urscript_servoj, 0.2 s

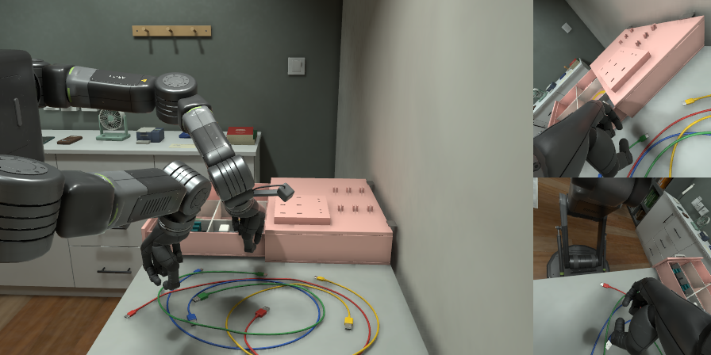R joints 80 31 -99 98 -77 68 108, 372 -72 865, 14 -15 -98, -67 71 -20, 11, tips 17 28 106, 17 66 108, 6 43 75, -10 40 66, -21 39 60. L joints 86 6 -111 68 -108 98 -37, 527 97 866, -1 0 -100, -20 -98 0, 7, tips 18 -31 106, 18 -63 108, 6 -43 74, -10 -40 66, -21 -39 59. Torso joints 327. Base. Camera 590 -814 1324, -4 95 -31, 100 4 0
servoj([1.3950, 0.5368, -1.7204, 1.7072, -1.3475, 1.1858, 1.8906]) # right
rq_move(225) # right
set_thumb([0.017, 0.028, 0.106]) # right
set_index([0.017, 0.066, 0.108]) # right
set_middle([0.006, 0.043, 0.075]) # right
set_ring([-0.010, 0.040, 0.066]) # right
set_little([-0.021, 0.039, 0.060]) # right
servoj([1.5081, 0.0980, -1.9437, 1.1797, -1.8925, 1.7083, -0.6378]) # left
rq_move(236) # left
set_thumb([0.018, -0.031, 0.106]) # left
set_index([0.018, -0.063, 0.108]) # left
set_middle([0.006, -0.043, 0.074]) # left
set_ring([-0.010, -0.040, 0.066]) # left
set_little([-0.021, -0.039, 0.059]) # left
set_torso([0.327])
set_base([0.000, 0.000, 0.0000])

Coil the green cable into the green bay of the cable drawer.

set_index([0.017, 0.065, 0.107]) # right
set_middle([0.007, 0.044, 0.074]) # right
servoj([1.4804, 0.0890, -1.9555, 1.1577, -1.9093, 1.6822, -0.6321]) # left
set_index([0.018, -0.063, 0.107]) # left
